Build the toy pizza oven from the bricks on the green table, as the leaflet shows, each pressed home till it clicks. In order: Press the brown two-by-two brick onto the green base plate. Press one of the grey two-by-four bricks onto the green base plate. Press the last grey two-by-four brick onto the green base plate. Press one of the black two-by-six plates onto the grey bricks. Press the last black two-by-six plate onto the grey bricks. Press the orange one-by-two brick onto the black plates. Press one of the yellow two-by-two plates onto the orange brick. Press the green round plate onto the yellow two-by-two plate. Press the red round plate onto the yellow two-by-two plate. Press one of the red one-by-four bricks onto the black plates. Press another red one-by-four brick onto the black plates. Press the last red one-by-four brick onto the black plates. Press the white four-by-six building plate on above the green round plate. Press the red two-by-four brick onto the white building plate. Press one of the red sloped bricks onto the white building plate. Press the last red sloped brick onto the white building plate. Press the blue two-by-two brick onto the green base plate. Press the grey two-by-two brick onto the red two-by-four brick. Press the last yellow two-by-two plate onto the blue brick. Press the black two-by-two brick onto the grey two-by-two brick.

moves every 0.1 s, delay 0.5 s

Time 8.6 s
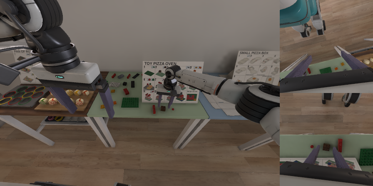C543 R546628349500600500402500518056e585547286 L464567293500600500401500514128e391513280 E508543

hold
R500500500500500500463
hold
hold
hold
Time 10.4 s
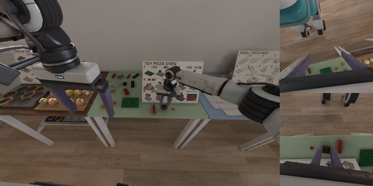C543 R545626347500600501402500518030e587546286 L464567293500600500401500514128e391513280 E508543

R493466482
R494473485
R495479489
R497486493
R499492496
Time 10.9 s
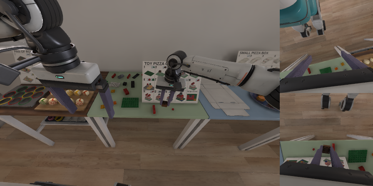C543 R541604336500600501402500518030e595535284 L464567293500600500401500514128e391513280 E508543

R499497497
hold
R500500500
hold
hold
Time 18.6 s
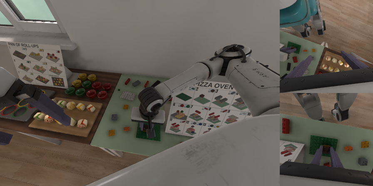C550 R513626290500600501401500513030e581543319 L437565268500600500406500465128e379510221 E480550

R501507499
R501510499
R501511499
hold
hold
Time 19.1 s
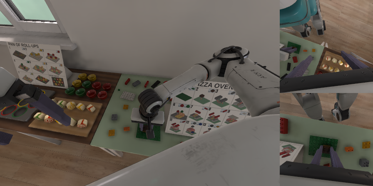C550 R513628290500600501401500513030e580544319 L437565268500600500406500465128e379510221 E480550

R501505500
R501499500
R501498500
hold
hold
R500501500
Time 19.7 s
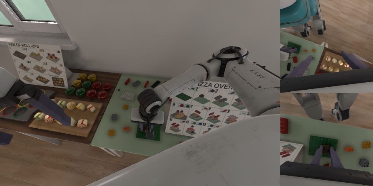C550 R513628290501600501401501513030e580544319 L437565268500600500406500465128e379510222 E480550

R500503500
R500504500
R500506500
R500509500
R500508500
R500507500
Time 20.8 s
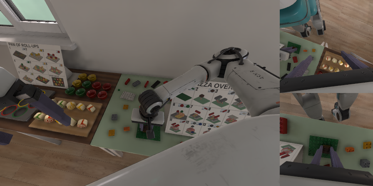C550 R513629290500600501401500513030e580545319 L437565268500600500406500465128e379510222 E480550

hold
R500500500
hold
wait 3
Re497490502
R499500499e491475505
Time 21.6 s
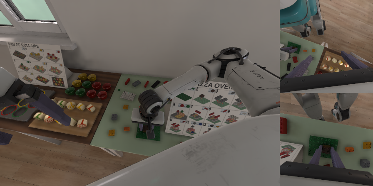C550 R513629290500600501401500513044e581545318 L437565268500600500406500465128e379510221 E480550

Re486468505
R500500500e485466503
Re483465501
Re481465499
Re479465497
Re477465495
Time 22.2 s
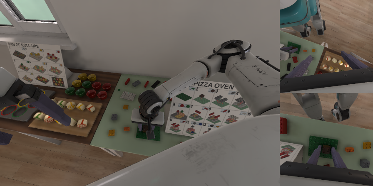C550 R513629290500600501401500513044e578539319 L437565268500600500406500465128e379510221 E480550

Re475466492
Re481474493
hold
hold
hold
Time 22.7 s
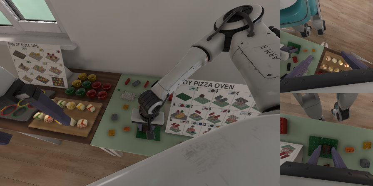C550 R513629290500600501401500513044e568520319 L437564268500600500406500465128e379510221 E480550

hold
R500490500e509498500
R499482502499501500500e519499500
R498486512499504500500e522505501
R497494523499509500540e523514503
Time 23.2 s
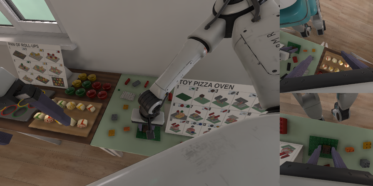C550 R513629290500600501401500513044e560510317 L437565268500600500406500465128e379510221 E480550

R496498525499514500540e522520504
R496500525500517500540e516516503
R497500524500518500540
R496500524500518500540
R496500524500518501500
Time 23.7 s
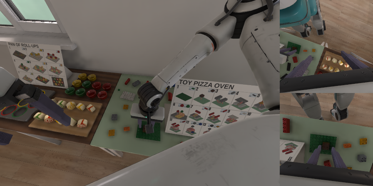C550 R512623294500600500402500517044e567510317 L437565268500600500406500465128e379510222 E480550

R496500525500518501500
R497500525499518500500
R496500524499518500500
R496500524500518501500
R496500524500518501500
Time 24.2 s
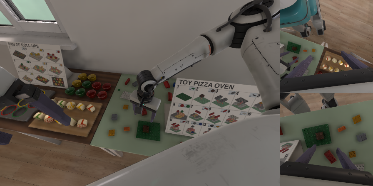C550 R510623307500600498413500549088e574517318 L437564268500600500406500465128e379510221 E480550

R496500525500518501500
R496500524500518501500e495501501
R496500524500518501500
R496500525500518501500
R496500525500518500500
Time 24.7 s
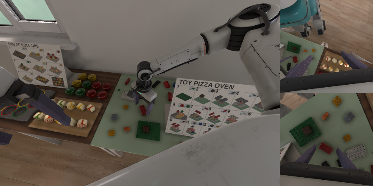C550 R508623321498600497435501576088e576519318 L437564268500600500406500465128e379510221 E480550

R496499525501517500500
R496498524501517501500
R496499524500518501500
R496499525500518501500
R496499525501518501500
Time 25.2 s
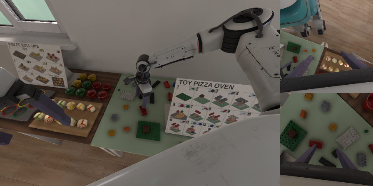C550 R506623334496600497465501594088e574521319 L437565268500600500406500465128e379510221 E480550

R496499524501518501500
R496499524500518501500
R496499525500518501500
R496499525501518500500
R496499525501518500500
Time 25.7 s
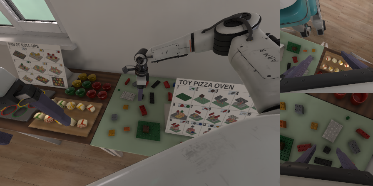C550 R503622348494600499499501600088e570524320 L437565268500600500406500465128e379510221 E480550

R496499525501518501500
R497500525501518501500
R497501524501517500500
R497501522501515500500
R496501520501513501500
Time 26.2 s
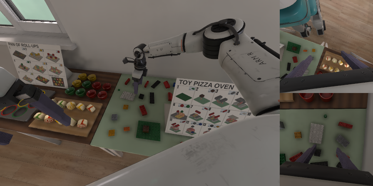C550 R501622362493600502534501594088e564527320 L437565268500600500406500465128e379510221 E480550

R497502520501508501500
R497504519
R498504513
R499503506
hold
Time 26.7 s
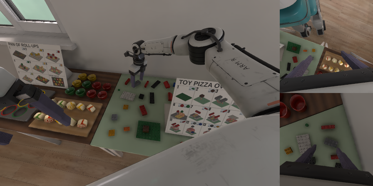C550 R499622375493600504562501579088e555532320 L437565268500600500406500465128e379510221 E480550

hold
R500500501
hold
hold
R498505499500508499500
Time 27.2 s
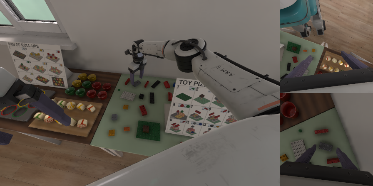C550 R498624381493600505565501576088e546538319 L437565268500600500406500465128e379510221 E480550

R497509499500514499500
R498514499500510500500
R499516500
R500512501
R500506500
hold
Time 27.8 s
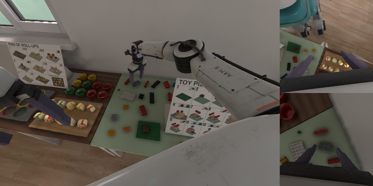C550 R498625381494600506571500570088e545539318 L437565268500600500406500465128e379510221 E480550

hold
hold
R500500500500500500463
hold
hold
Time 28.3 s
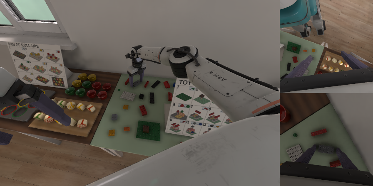C550 R497631381494600506575500566088e542543317 L437565268500600500406500465128e379510221 E480550

hold
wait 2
R500496498
R500491493
R501488483501498500500e524473507 Le500500500
R502489470500494500500
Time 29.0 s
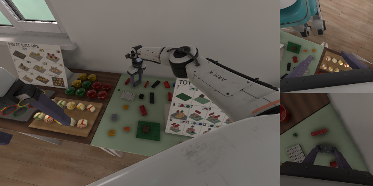C550 R497631381494600506575500566062e542543317 L437565268500600500406500465128e379510221 E480550

R503490460499490500500
R502490454499488500500
R502490451499488500500
R502491450499488500500
R502492450498487500500e520489498
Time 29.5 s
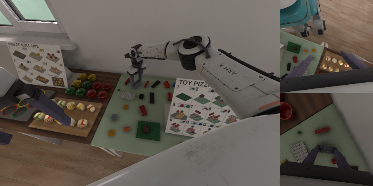C550 R498627376494600507573499568062e548536319 L437565268500600500406500465128e379510221 E480550

R503492450499487499500e519490497
R503494451499487499500
R503497450499487500500
R504499450499487500500
R505500450499488500500
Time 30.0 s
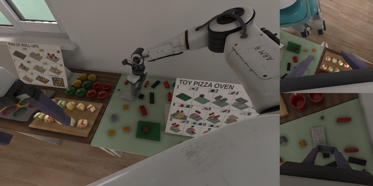C550 R499622350493600506556499583062e565521320 L437565268500600500406500465128e379510221 E480550

R505501450499488500500
R505501450499487499500e497492499
R505501454499488499500e492493499
R504503460499490500500e492497500
R503504468499494500500
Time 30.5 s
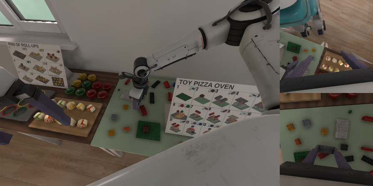C550 R501619325492600504537499593062e572516318 L437565268500600500406500465128e379510221 E480550

R502504476500497500500
R501504484
R501504491
R501503496
hold
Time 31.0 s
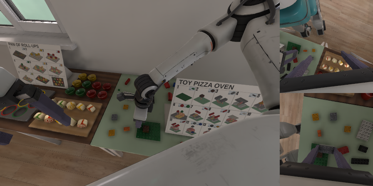C550 R504621298492600501514500599062e570513317 L437565268500600500406500465128e379510222 E480550

hold
hold
hold
hold
hold
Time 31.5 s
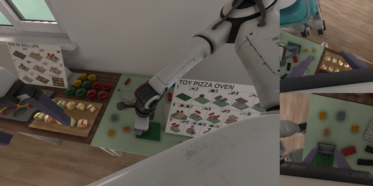C550 R505623291492600501512500599062e567514318 L437565268500600500406500465128e379510221 E480550

hold
R499506501
R499512501
R501513500499501500500
R502511500
R502508500500500500500
R501506500
R500508500
R500512500
R500513500e498513502
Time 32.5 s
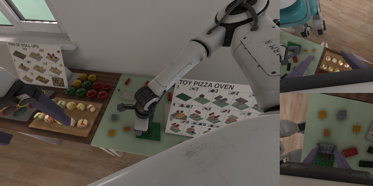C550 R505626292492600501513500599062e566517319 L437565268500600500406500465128e379510221 E480550

hold
hold
R500505500
R500501500499500500514
hold
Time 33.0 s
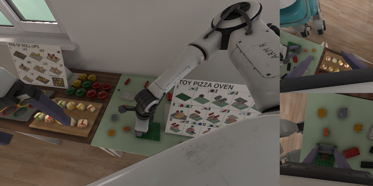C550 R505629292492600501513500599062e565519320 L437565268500600500406500465128e379510222 E480550

hold
hold
R500500500
R500500500500500500500
R500498500
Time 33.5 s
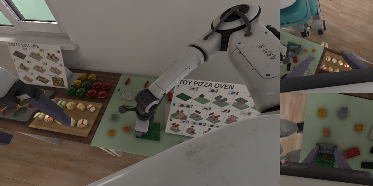C550 R505629292492600501513500599062e566520319 L437565268500600500406500465128e379510221 E480550

R500490500
R500482503
R506482513
R512485527500500499511
R516488538
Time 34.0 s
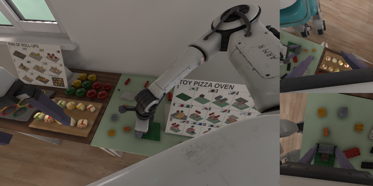C550 R505629292492600501513501599076e566520319 L437565268500600500406500465128e379510221 E480550

R518491544500500499500e535505494
R520493546e532509494
R521494545500501498500e524505494
R520494546
R520495546500500498500
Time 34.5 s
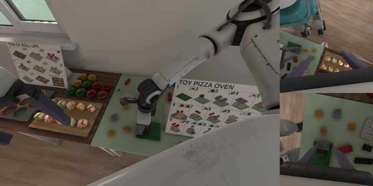C550 R508622298492600501513500599076e574515318 L437565268500600500406500465128e379510221 E480550

R521497546
R523500545
R528501541501501498500
R533501536
R539502529
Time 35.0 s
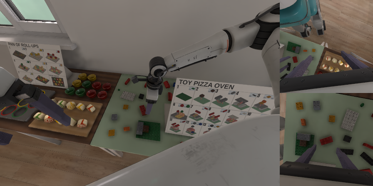C550 R518617323494600500514500599087e590517314 L437564268500600500406500465128e379510221 E480550

R544503522500500499500e523511490
R548504516500500498500
R549504512
R549504509500501498500
R549505507500501498500
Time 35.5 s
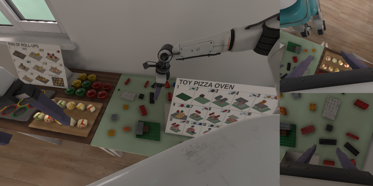C550 R533617346496600500514500599087e596521312 L437564268500600500406500465128e379510221 E480550

R544507505e520510485
R537507503e516511488
R528507502500500499500
R520506502
R511505501
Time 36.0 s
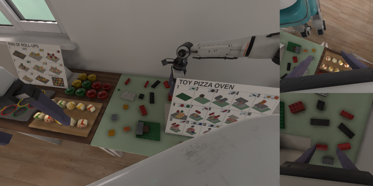C550 R559619355498600500515501599087e610526305 L437564268500600500406500465128e379510221 E480550

R505504500
R502503500
hold
hold
hold
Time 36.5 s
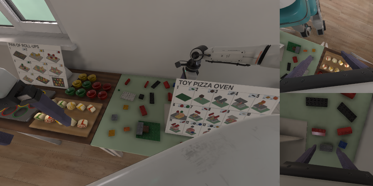C550 R577623357500600500515500599087e618531299 L437565268500600500406500465128e379510221 E480550

R499504499
R499508499500499500500
R500513499
R500516500
R500512500
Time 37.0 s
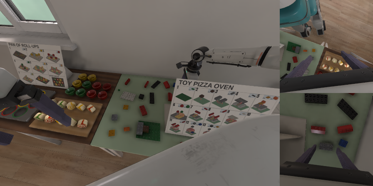C550 R579624357500600500515500599087e618531298 L437565268500600500406500465128e379510221 E480550

R500505500
hold
hold
hold
R500500501500500500463
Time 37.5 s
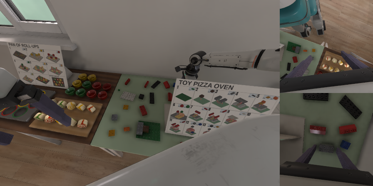C550 R579630357500600500514500599087e617532299 L437565268500600500406500465128e379510221 E480550

hold
hold
hold
hold
hold
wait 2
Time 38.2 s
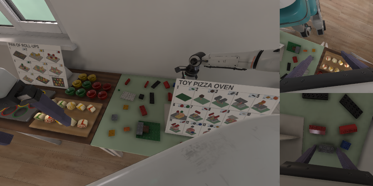C550 R579631357500600500514500599087e617533300 L437565268500600500406500465128e379510221 E480550

R498495499
R494487499
R485481498
R472480496
R461481494e486488511
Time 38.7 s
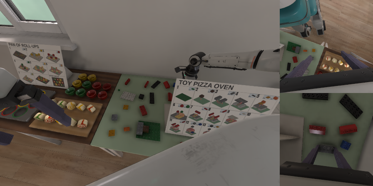C550 R579631357500600500514500599062e617533300 L437565268500600500406500465128e379510221 E480550

R454482493e481489515
R450484493e477491517
R448487493
R449491490
R450496484
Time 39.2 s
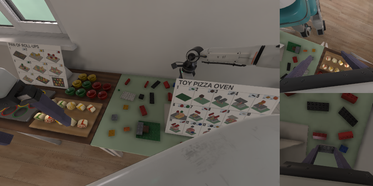C550 R569623356500600500514500599062e616531301 L437565268500600500406500465128e379510221 E480550

R454499476
R461500466500499500500e482494508
R470501458e489492504
R478501453
R485502449
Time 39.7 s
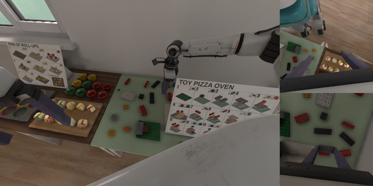C550 R542615350501600500514500599062e602525310 L437565268500600500406500465128e379510221 E480550

R491504447
R494505447
R496506447e493499503
R497507450e489500504
R498507456e490502505
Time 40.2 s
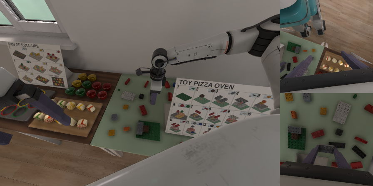C550 R524615329501600501513499599062e593522314 L437565268500600500406500465128e379510221 E480550

R499507465e489504505
R500506475
R500506483
R500505491
R500503497
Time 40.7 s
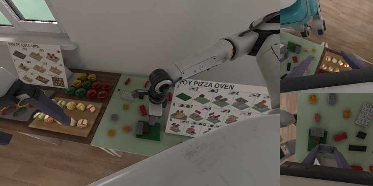C550 R521618300501600500513499599062e589522315 L437565268500600500406500465128e379510222 E480550

R500502499
hold
hold
hold
hold
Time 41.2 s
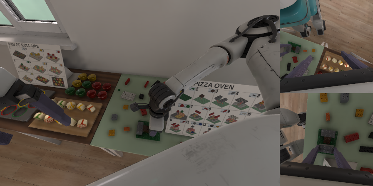C550 R521622290501600500513500599062e584524317 L437565268500600500406500465128e379510221 E480550

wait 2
R500506500
R501512500
R500513500
R498510500
R498508500
R499506500
R500508500500500501500
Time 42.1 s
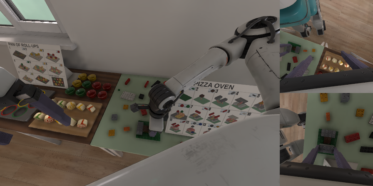C550 R521622290500600500513500599062e584525318 L437565268500600500406500465128e379510221 E480550

R500513500
R500513500
R500511500
hold
hold
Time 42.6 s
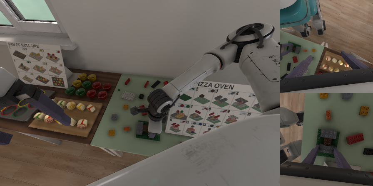C550 R521628290501600500513500599062e582529318 L437565268500600500406500465128e379510221 E480550

R500506500
R500501500499499500514
hold
R500501500500500500500
hold
R500500500
hold
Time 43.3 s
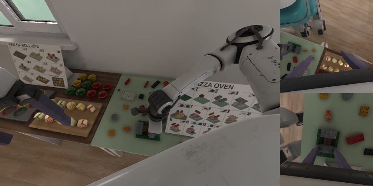C550 R521629290500600500513500599062e583530319 L437565268500600500406500465128e379510222 E480550

R500498500
R500490501e501489499
R500482504e503485497
R500484518500502500500
R501490534500505500540
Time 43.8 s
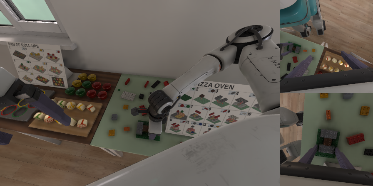C550 R521629290500600500513500599076e583530318 L437565268500600500406500465128e379510221 E480550

R501493546500508500540
R501494551500510499540
R502495552500510500540e507497497
R503496552500510500520e505496498
R505497552501511500500
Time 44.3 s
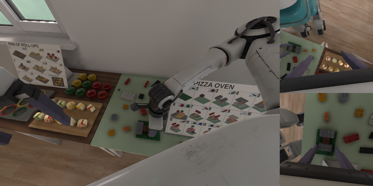C550 R521623293500600500514500599076e586525317 L437564268500600500406500465128e379510222 E480550

R507498552501511500500
R511499552501510500500
R515501551501510500500
R515502550501510500500
R514502551501510500500
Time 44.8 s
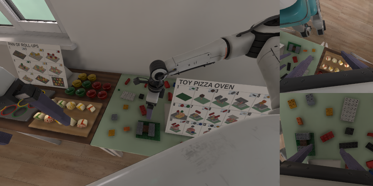C550 R522620321500600499532501595119e591523315 L437564268500600500406500465128e379510221 E480550

R515503551501510499500
R515503549501510499500
R513504544501509500500
R511505538501507500500
R508505529501504500500
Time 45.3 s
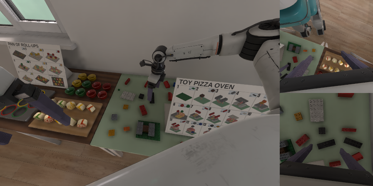C550 R527619347500600499548501588119e590526316 L437564268500600500406500465128e379510221 E480550

R505504521
R503504512
R501504506
R501503503
hold
